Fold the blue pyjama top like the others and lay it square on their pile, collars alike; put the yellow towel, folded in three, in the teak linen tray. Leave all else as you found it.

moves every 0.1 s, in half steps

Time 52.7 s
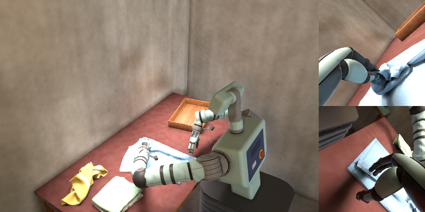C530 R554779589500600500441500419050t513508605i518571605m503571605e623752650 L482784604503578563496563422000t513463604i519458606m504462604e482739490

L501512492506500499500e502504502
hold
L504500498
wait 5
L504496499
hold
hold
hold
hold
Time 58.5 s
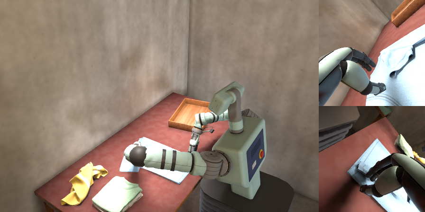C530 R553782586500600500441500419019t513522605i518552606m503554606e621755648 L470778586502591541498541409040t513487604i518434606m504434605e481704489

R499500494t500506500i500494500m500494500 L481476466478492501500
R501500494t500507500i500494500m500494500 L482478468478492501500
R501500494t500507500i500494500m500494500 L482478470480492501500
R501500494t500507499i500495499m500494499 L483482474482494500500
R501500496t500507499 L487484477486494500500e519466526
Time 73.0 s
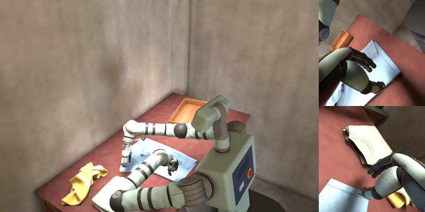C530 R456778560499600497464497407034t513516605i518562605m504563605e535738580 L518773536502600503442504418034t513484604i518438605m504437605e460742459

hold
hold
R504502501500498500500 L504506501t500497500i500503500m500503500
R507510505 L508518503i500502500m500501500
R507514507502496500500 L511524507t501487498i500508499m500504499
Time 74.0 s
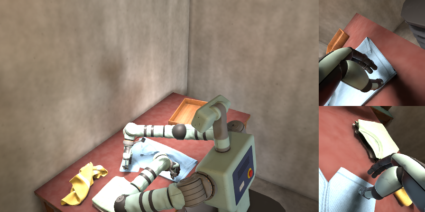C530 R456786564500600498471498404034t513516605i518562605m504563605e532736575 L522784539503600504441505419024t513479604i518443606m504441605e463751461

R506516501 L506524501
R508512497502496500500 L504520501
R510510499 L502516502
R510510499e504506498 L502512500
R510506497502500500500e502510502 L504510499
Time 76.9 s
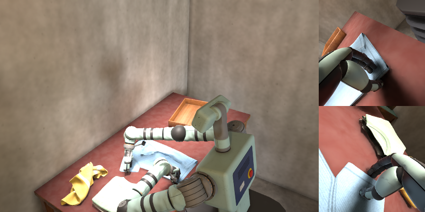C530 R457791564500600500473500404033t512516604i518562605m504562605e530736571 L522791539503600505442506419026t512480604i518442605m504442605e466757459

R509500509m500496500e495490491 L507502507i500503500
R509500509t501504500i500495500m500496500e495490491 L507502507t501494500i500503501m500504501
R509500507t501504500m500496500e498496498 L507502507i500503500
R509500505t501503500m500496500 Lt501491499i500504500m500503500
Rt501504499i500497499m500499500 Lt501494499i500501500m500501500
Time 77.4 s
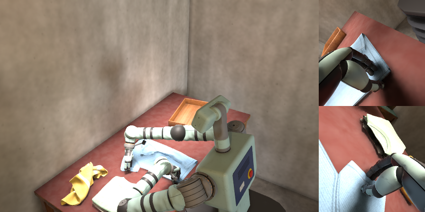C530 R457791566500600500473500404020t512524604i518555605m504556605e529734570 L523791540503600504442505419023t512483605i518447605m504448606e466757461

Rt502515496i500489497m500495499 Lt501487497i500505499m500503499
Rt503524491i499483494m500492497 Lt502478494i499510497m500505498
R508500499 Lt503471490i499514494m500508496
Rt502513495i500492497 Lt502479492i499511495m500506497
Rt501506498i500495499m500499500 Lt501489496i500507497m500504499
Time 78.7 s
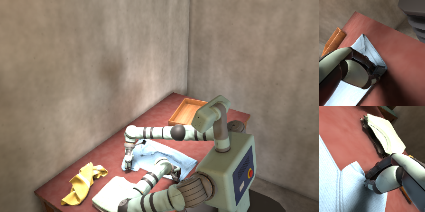C530 R458792567500600499473499404000t513535602i517547604m504548604e529734570 L523792541504600505442506419000t514467602i518454604m503456603e466757461

Rt503522488i499482492m500492497 L507498505
Rt503522488 Lt502476488
Rt503522488i499481491 Li497517492m501506498
R508500501t503523488i498481491m501494497
Rt502524487m501494497 Li497518491m501507497
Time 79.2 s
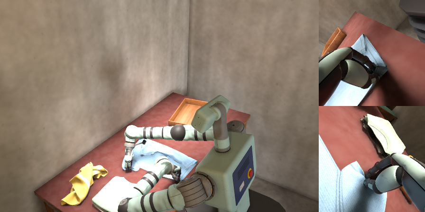C530 R458791567500600499473499404000t514535602i518547605m503545603e529734570 L524792541504600505442506419000t513466602i518454605m503457603e467757462

Lt503476488i499519491
R508500501 Lm501507497
Ri499480490 Lt503475487
Li499520491
hold
R506494503500502502500e513516525 L502498502498500502500m501507497
R511486505498504502500e527530549 L502496502496500502500t503474487i498520490
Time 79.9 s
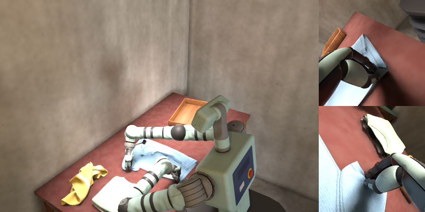C530 R458791567500600499473499404000t514536603i518547605m504545603e531736573 L524791541504600505442506419000t513466603i518455605m503458603e467757463

R513480504496504502500 L504494501496500502500
R513476504494506503500 L504492501497500504500t503473486m501507496
R510474503495506505500 L504490501497500504500m501508496
R511474505495506505500 L506488503495500505500t503473486
R513472508493506505500 L504488503495500505500i497520490
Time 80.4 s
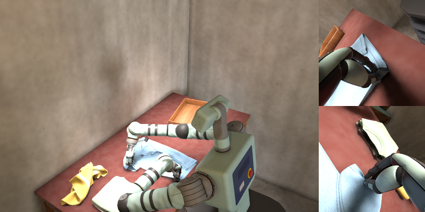C530 R459786569497600496468495405000t514535603i518546605m504545603e538741584 L524790542500600501442501419000t513466603i519455605m502459604e466754467

R513470510493506505500 L504488503495500505500t503472486
R514472512494506503500 L507488505495500505500
R516472514493508505500 L509488505493502505500t503472485i497521489
R516470516493508505500 L507488505493500505500m502508496
R516470518493508505500 L507488507493500505500t504472485
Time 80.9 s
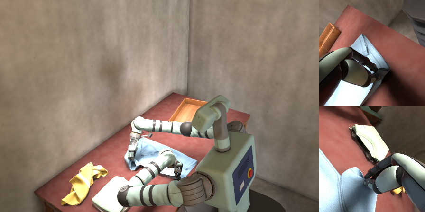C530 R462778573492599490461487409000t514536603i518546605m504545603e545743593 L525787543496600494442492419000t513466604i518455605m502459604e466749473

R518470518493508505500 L507488507493500505500
R521472521493508505500 L509486507493500505500
R521472523491510505500 L509486509493500507500
R523476525491510505500 L511488511493500507500
R526476527493508505500 L511490509493500505500
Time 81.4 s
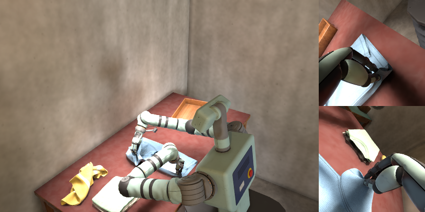C530 R467771579485597483454478414000t514536603i518546605m504545603e553745601 L527784546490599486442483420000t513466604i518455605m503459604e467743482

R526478529491508505500 L509490509493500505500
R524482529491510507500t503524487 L509490511493500507500
R526486529493510507500 L511490511493500507500
R528488531493508505500 L511492511493500505500
R526490531491508505500m500493497 L511494511493500505500e516492528
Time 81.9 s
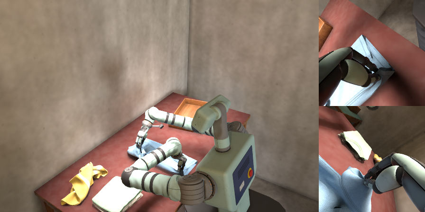C530 R474767588478595477449469420000t514536602i518546605m504545603e563748607 L530783549485597479444474422000t513466604i518455605m503459604e469737490

R524496531491510505500 L509494511493500507500
R526500529491510505500 L509494511493500507500
R526500527493510505500 L509496509493500505500
R524502527493508505500i498480490 L509498509493500505500
R524506527493508505500 L509498509493500505500
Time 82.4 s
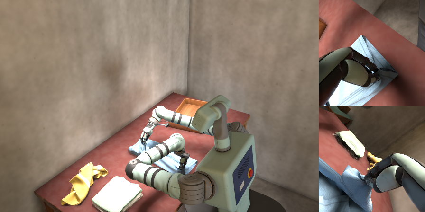C530 R480767597471591472443460428000t513543600i518541603m503545604e572752610 L532782552480594471445465424000t513466604i518455605m503459604e474733498

R521510525493510505500t503517491i498486493 L509498509493500507500
R519512522493508505500 L509500507495500505500
R519514520493508505500m501492496 L507500505495500505500
R516514518495508505500t504517490i498486493m501491496 L505502505495500505500
R516514516495508505500 L507502505495500505500
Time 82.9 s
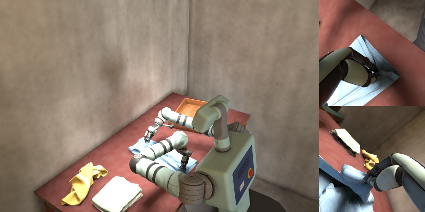C530 R485771604464588468440452436000t512543600i518540603m503546604e580757610 L534783555475590465447457427000t513466604i518455605m503459604e478730504

R516516514495508505500 L506502503495500505500
R514516512495508505500t504518490i498485492 L506502503495500505500
R511516511495506505500m502490495 L504502503495500505500
R509516509495506505500 L502502502495500505500
R509514507496506502500m501488494 L504502501496500502500
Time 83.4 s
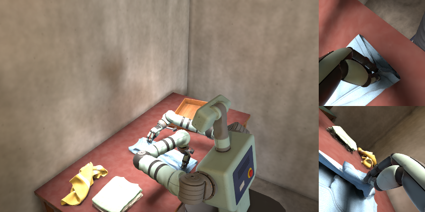C530 R488777608458584466438446443000t512544600i518538603m504548606e585762609 L535784556471587460449450429000t513466604i518455605m503459604e482729508

R509514505496504502500i498486492 L504502501496500502500
R507512505496504502500 L502502500496500502500
R504512503496504502500t506517490 L502502500496500502500
R502504500
R502498498
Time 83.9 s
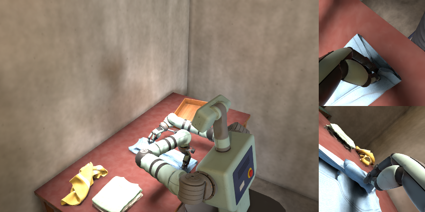C530 R489780610455582465437443447000t510546600i517536602m501546606e587765607 L535785557469585457450447431000t513466604i518455605m503459604e484728510

hold
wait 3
R498496496 L499498496
R495496495
L499496496
hold
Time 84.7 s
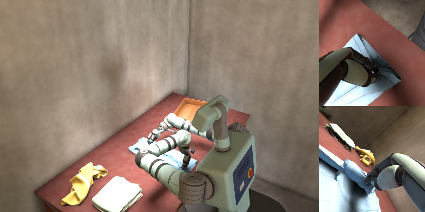C530 R489780609455582465437443447000t510546600i517536602m501546606e586765607 L535785557469585457450447431000t513466604i518455605m503459604e484728510

R502496498
hold
R502492500502500498500t505509495i499494497m502493496 L502498498
R504486501503500496500t503488503i501513503m501508499 L502498500498500502500
R506480499505498493500t502470505i500531504m502520500 L502498500
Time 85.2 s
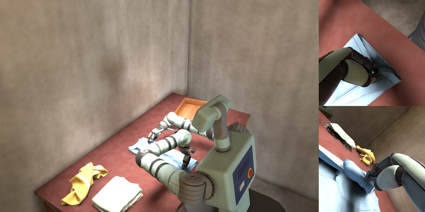C530 R489779610457584466436445446000t511544600i519540603m502549606e586764608 L535785557469584456451446432000t513466604i518455605m503459604e484728510

R506478499507496491500t501463505i501530503m501519499 L504500501498500502500
R504478499507496489500t502467504i499524502m501514500 L504500501498500502500
R502476498508496487500i499512499m501510499 L506500501498500502500
R501478496510496487500t500493500m500506500 L504500501496500502500
R501482494512496486500m500504500 L504500501496500502500
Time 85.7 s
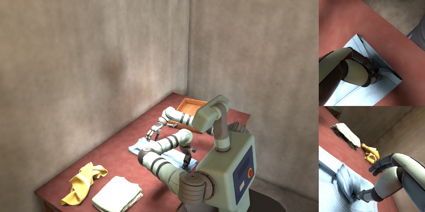C530 R490774610468590472433457439050t513508605i518570605m503570605e585757612 L536786558467582454452443433000t513466604i518455605m503459605e487728512

R497486490512498486500 L506500503498500502500
R494486485514498484500 L506500503498500502500
R491488481514498484500 L504500501496500502500
R487488477514498486500 L504498501496500502500
R485490476512498486500 L504498501498502502500
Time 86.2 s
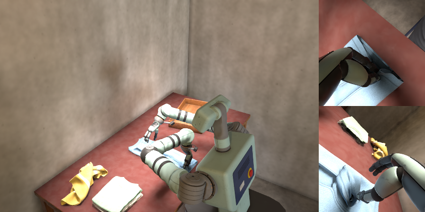C530 R488772606482597484429475434051t513508605i518571605m503571605e580750614 L537787560465580451453440435000t513466604i518456605m503459605e490727514

R487492475510498487500 L504500501498500502500
R487494477509498489500 L504500501498500502500
R487494479509498493500
R492496485507500495500 L502498500
hold
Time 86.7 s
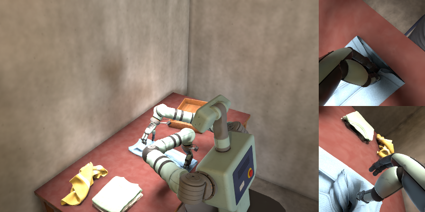C530 R485772602490599491428486432051t513508605i518571605m503571605e575746614 L538787561464579450454439436000t513466604i518456605m503459605e492727516

hold
R503498496500506500500t500501500i500499500m500499500
R507500495500516498500t500505500i500495500m500495500e517498506
R510502497500522498500 L501498496498500500500
R512504496500526500500i500495500m500495500
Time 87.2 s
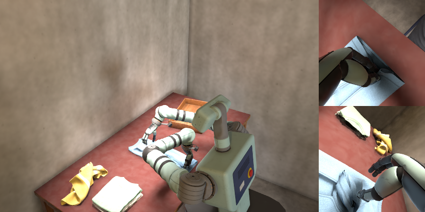C530 R487773602490599492420487441043t513511605i518567605m503567605e578746615 L538787560464579450454438437000t513466604i518456605m503459605e492727516

R512506496502528500500t500504500i500495500m500495500 L500496498
R512508496502530498500t500504500m500496500 L500496498
R509510495499534496500t500504500i500497500m500497500
R509512495500536498500i500498500
R508512497502536498500t501510498i500493499m500496499
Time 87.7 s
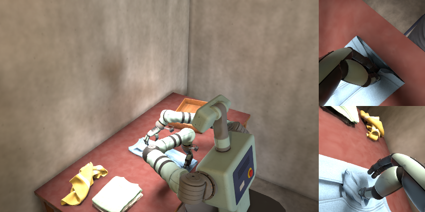C530 R489776602490599496405489469033t513516605i518562605m503562605e586747617 L538787560464579450454438437000t513466604i518456605m503459605e493727516

R506514497502536498500t500503500i500499500m500499500
R503514496502530498500t499500500i500501500
R501516496502522498500t499496500
R502516498t500497500m500501500
R502518498500504500500
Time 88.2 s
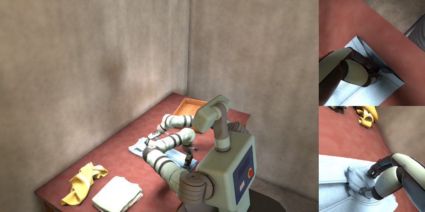C530 R490782602491600499401491490032t513517604i518562605m503561605e589749617 L538787560464579450454438437000t513466604i518456605m503459605e493727516

R502518498
R501516496
R499514496
R499510496
R502504498
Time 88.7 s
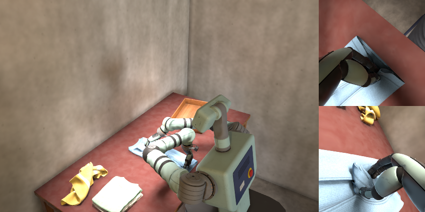C530 R490786602491600499401491490032t513517604i518562605m503561605e589752616 L538787560464579450454438437000t513466604i518456605m503459605e493727516

hold
R500496498
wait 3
Rt500502500i500499500m500498500
Rt500505500i500496500m500495500
hold
Rt500505500i500496500m500495500
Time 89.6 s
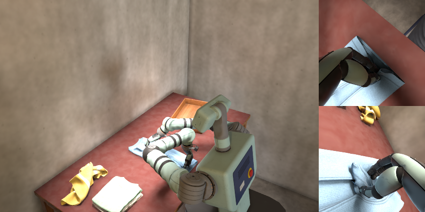C530 R490786602491600499401491490026t513520604i518559605m503558605e589752615 L538787560464579450454438437000t513466604i518456605m503459605e493727516

Rt500504500i500496500m500495500
Rt500504500i500496500m500495500
Ri500496500m500495500
Rt500504500i500496500m500495500
Rt500504500i500496500m500495500
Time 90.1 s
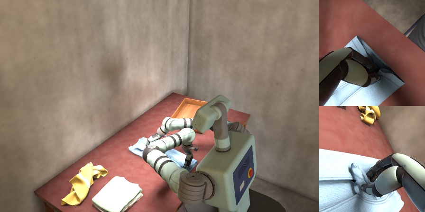C530 R490786602491600499401491490014t513525604i518553605m503551605e589752615 L538787560464579450454438437000t513466604i518456605m503459605e493727516

Rt500504500i500496500m500495500
Rt499504500i500495500m500495500
Rt499504500i500495500m500495500
Rt500504500i500495500m500495500
Rt500505500i500495500m500494500
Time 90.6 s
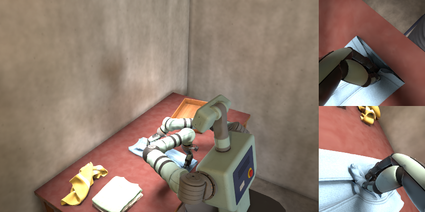C530 R490786602491600499401491490002t513531605i518547605m503544606e589752615 L538787560464579450454438437000t513466604i518456605m503459605e493727516

Rt500505500i500495500m500494500
Rt500505500i500494500
Rt500505500i500494499
Rt500506499i500494498
Rt500507499i500496499m500498499
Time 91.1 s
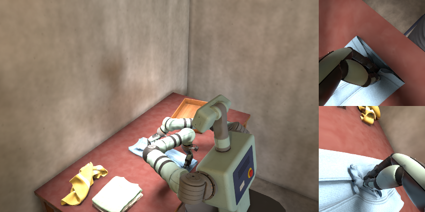C530 R490786602491600499401491490000t513534605i518542605m503539606e589752615 L538787560464579450454438437000t513466604i518456605m503459605e493727516

R502490498500498502500t501511496i499493497m501496497
R502482500501496506500t502517493i498489495m501494496
R502476500499494508500t502521492i498487494m501493496
R502474500497494510500
R502474504499494510500
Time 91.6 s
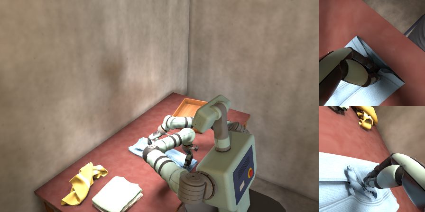C530 R490782602485599498402485486000t511536605i517540605m504538606e591751616 L538787560464579450454438437000t513466604i518456605m503459605e493727516

R502474504499494510500i499488494
R502476504498492512500
R503480506498490514500t501501499i501501500m499503499
R503482508498490514500
R505488507498492514500
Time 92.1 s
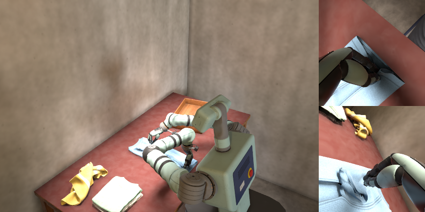C530 R490777604474596494406473479000t512536605i519543605m504541605e595751617 L538787560464579450454438437000t513466604i518456605m503459605e493727516

R505492509496492515500t501509497i499494498m500498499
R505498509496492517500t502513495i498491497m500496498
R507500509496494517500
R507502511496494517500t502508497i499494498m500498499
R508504513496492515500t502504499i500496499m501499500
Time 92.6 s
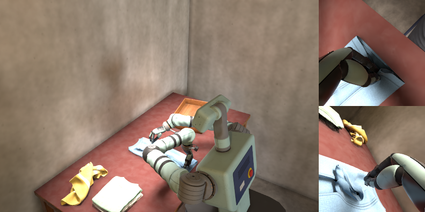C530 R491777607462592489412460474000t511538604i517542606m503541605e600756615 L538787560464579450454438436000t513466604i518456605m503459605e492727516

R508508513494492515500
R507510511496494515500t502503499m500499500
R507510511496494513500i500497499m500499499
R507510511496494513500t501503499i500498499m500500499
R509512511498496512500
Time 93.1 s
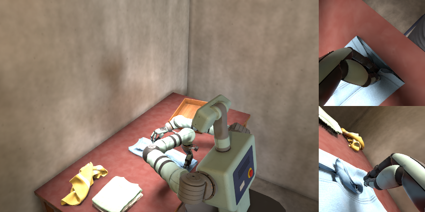C530 R493780612450584481421446471000t512536605i518542605m503541605e602764610 L538787560464579450454438436000t513466604i518455605m503459605e492727516

R507512509499496510500t501506498i499497499m500499500
R507512507499496508500t502507498i499496499m500498500
R504506503499498504500t502508498
Rt502506498i500497499m500499499
Rt502504499i500497499
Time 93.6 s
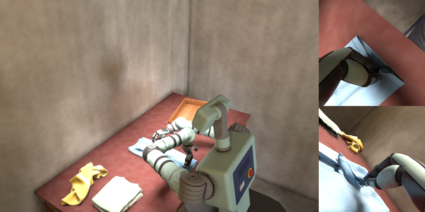C530 R494783614445581478425441470000t511537605i518542606m503541606e603768608 L538787560464579450454438437000t513466604i518455605m503459605e492727516

hold
Rt501505498
Ri499496498
hold
Rt502509497i499494498m500497499
Rt503514495i499490496m501496498
Ri499490496
Rt502507498i499494498m501498499
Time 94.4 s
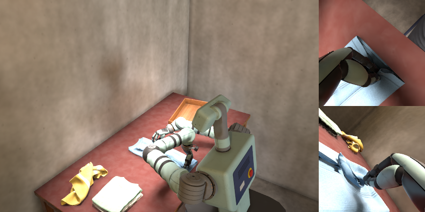C530 R494783614445581478425441470000t512539604i519542605m503541605e603768608 L538787560464579450454438437000t513466604i518455605m503459605e492727516

Rm500498499
hold
Rt501503499i499496499m500499500
Ri499497499
Rt501503499
Rt501503499m500499499
hold
Rt501504499
Rt502505498i499496498m500498499
Rm500499499
R499490496503498494500t501496500i500504501m500506501
R499484494506498487500t501483501i500515501m500516501
